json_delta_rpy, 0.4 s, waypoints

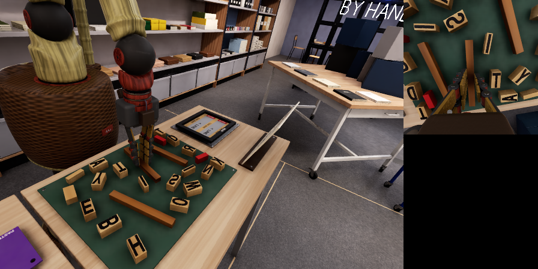R 477 -181 31, -1 0 -100, -43 -90 0, 17. Base. Camera 745 -567 411, -21 82 -53, 94 32 12

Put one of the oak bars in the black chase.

{"arm": {"position": {"x": 8.4, "y": 16.2, "z": 27.4}, "rotation": {"roll": 0.1, "pitch": 0.1, "yaw": 5.5}, "grip": 0.10}}
